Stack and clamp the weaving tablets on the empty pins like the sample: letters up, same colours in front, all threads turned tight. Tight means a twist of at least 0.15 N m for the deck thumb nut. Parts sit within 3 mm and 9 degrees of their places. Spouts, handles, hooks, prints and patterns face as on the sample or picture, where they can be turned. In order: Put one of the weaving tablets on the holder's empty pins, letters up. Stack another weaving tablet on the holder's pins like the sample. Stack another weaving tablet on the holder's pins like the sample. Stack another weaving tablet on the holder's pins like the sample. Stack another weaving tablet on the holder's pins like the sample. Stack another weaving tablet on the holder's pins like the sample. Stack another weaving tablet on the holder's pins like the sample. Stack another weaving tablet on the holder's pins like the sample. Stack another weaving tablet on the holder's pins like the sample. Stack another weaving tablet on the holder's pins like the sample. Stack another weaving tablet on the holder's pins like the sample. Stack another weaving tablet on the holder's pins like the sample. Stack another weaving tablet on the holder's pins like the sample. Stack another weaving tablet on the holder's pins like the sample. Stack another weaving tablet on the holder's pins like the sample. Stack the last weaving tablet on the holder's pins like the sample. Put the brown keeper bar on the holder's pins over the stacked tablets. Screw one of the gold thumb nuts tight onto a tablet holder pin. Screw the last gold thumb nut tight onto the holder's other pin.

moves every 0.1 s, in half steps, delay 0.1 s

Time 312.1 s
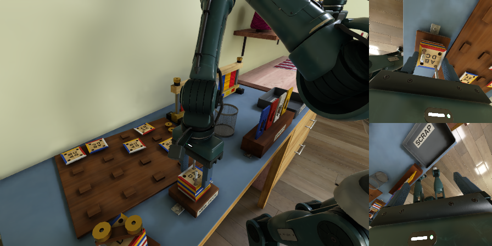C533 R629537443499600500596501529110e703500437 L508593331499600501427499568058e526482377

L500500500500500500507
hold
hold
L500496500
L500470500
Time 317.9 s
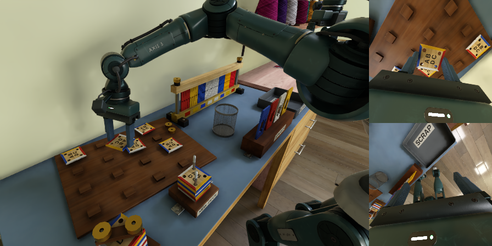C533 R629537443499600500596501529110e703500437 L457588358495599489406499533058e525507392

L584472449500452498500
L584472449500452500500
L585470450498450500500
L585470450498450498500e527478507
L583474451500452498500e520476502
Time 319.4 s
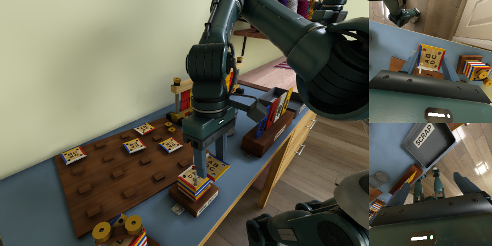C533 R629537443499600500596501529110e703500437 L516576324510599491433500426058e535496395

hold
L485502513
L470504527500502500500
L465506532
L467508532
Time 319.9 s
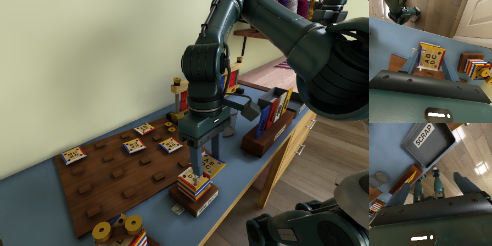C533 R629537443499600500596501529110e703500437 L513577327510599491433500426058e536497396

L477508522
L488508510
L495510503
L500514500
L500518498e493500496
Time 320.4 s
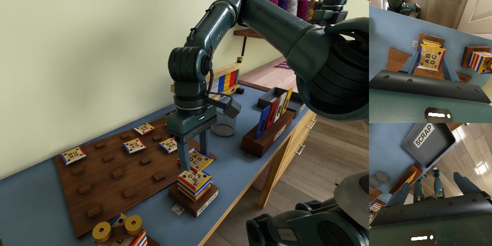C533 R629537443499600500596501529110e703500437 L508579332510599491432500426058e537500398

L500520498
L500524500
L500530500
L500534500
L500534500
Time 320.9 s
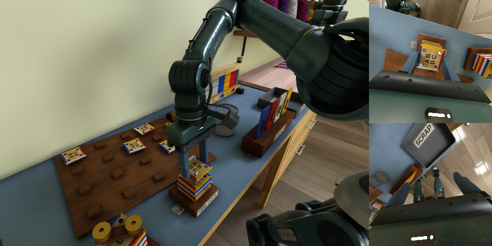C533 R629537443499600500596501529110e703500437 L508586331510599491432500426058e535502397

L500524500
L500514500
L500506500
hold
hold
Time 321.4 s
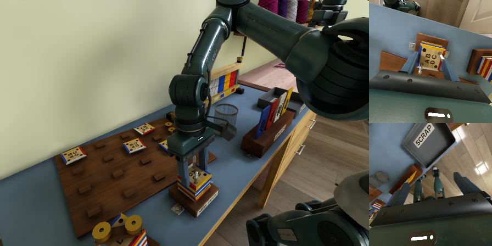C533 R629537443499600500596501529110e703500437 L508592331509599491432500426058e532505397

L500500500500502500510
L500500500500502500507
hold
hold
L500494500
L500470500
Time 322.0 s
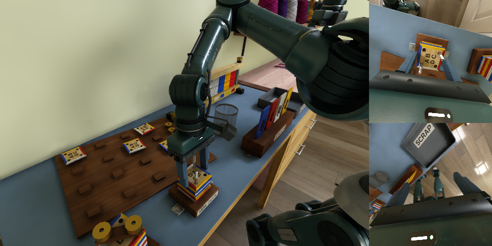C533 R629537443499600500596501529110e703500437 L508591331509599491432500427065e532505397

L498442502500498500500
L491424504e527462499
L474424509504500503500
L441460519507502507500
L413496529508502510500
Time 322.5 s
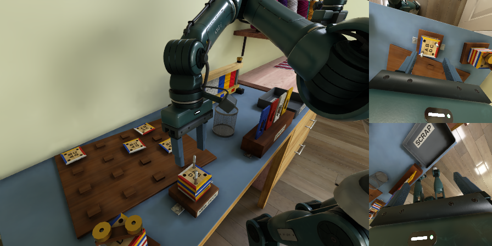C533 R629537443499600500596501529110e703500437 L504575333507599493432500427065e538497397

L399516535510502510500
L402522533510502510500e460510478
L404526534510502510500e460512478
L401528535510502510500e458516475
L402530533510502512500e456520473
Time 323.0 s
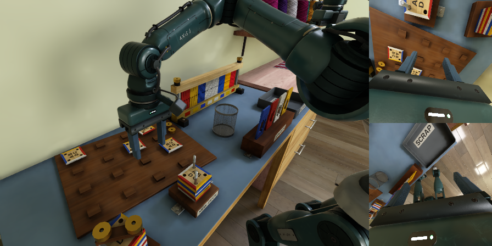C533 R629537443499600500596501529110e703500437 L477580342499600502431501428065e529500392

L404530534512500513500e458522473
L404528534512500513500e455526469
L404528534510502512500e458526467
L402530533510502512500
L404530534510502510500
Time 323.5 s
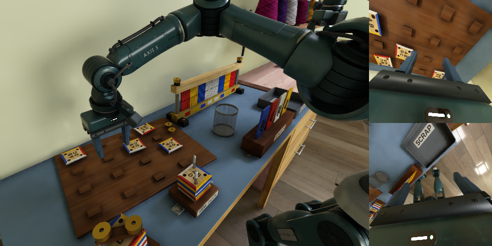C533 R629537443499600500596501529110e703500437 L450587352489599512430501429065e517506384

L402528533512502511500
L402528533512502513500
L404528534510502512500
L406528532510500512500
L419522527510500510500
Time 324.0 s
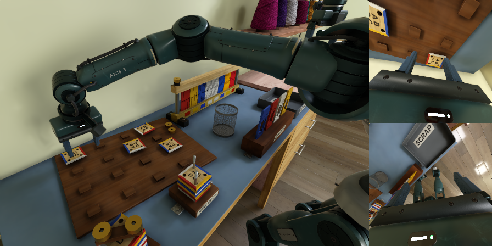C533 R629537443499600500596501529110e703500437 L424595361481596521428501431065e505519371

L439516518509500508500
L465508509
L487504504
hold
hold
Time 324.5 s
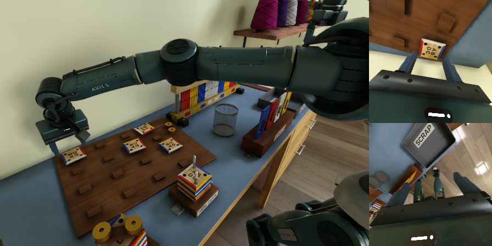C533 R629537443499600500596501529110e703500437 L413598364477594525428501430065e499530358

L498502502
L498512502500502502500
L500526500
L500530500500502500500
L500526500
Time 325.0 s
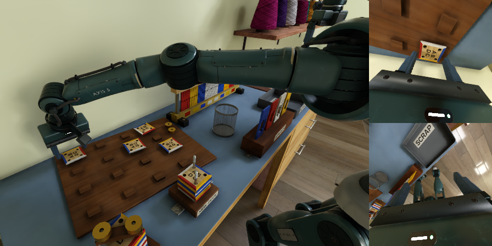C533 R629537443499600500596501529110e703500437 L413602365476594525427500431065e499532358

L500518500
L500510500
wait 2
L500500500
hold
L500500500500500500488
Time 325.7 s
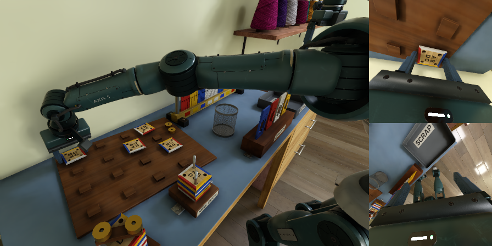C533 R629537443499600500596501529110e703500437 L413605365477594526427501431065e498535356

hold
hold
hold
L500496500
L502478498e500472508
L509458496500506500490e504454519
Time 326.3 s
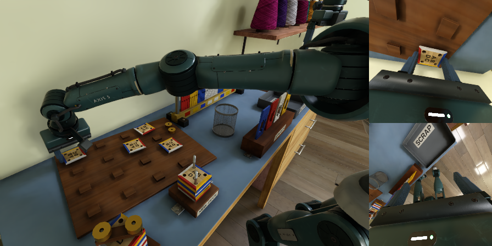C533 R629537443499600500596501529110e703500437 L413605365477594526427501431058e498535356

L536456485500518500500
L563466472498532500500
L581472463498540500500
L588476458498544498500
L593478455500546498500e516442513
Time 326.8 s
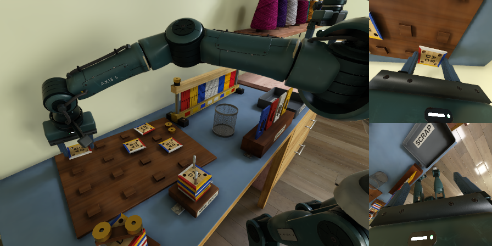C533 R629537443499600500596501529110e703500437 L425595359481594530415500448058e502519365

L593478455500546498500e515448507
L593476455498548498500e515456507
L593476455498548498500e515464507
L591478455498546498500e513468505
L593478453498546498500e512470502
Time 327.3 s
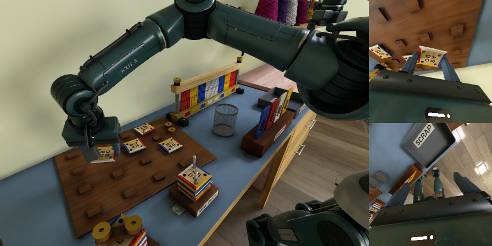C533 R629537443499600500596501529110e703500437 L450588347495594535401499489058e506505369

L591476453500546498500
L591476453500548498500
L591476453500548498500
L591476453498546500500
L591476453498546500500
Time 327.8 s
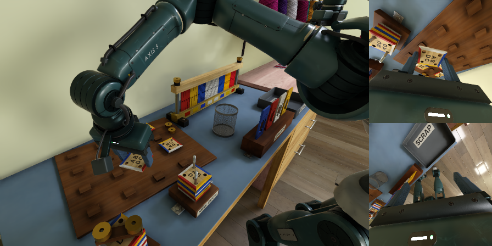C533 R629537443499600500596501529110e703500437 L475582334510594533405499532058e510497369

L589478452500546498500e511478498
L576480458500540498500e507480493
L558484467498532498500
L533492480498518498500
L514498491498508500500
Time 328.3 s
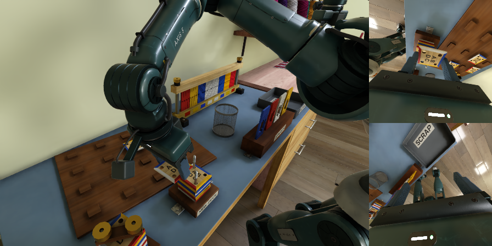C533 R629537443499600500596501529110e703500437 L497576323521594527424499565058e513492369

hold
L500498498500500500500
hold
hold
L517502518
